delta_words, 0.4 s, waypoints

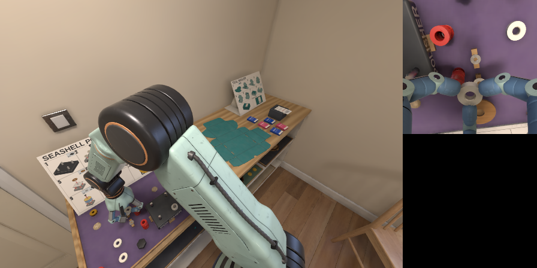R -299 638 274, 0 100 0, -100 0 -3, 25, tips 0 -21 132, 17 10 132, -17 10 131. Base. Camera 1571, 0 64 77, 100 0 0

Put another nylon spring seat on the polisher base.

R right 125 up 11 away 85 ccw 9 close 14t500504498i494497497m506497497
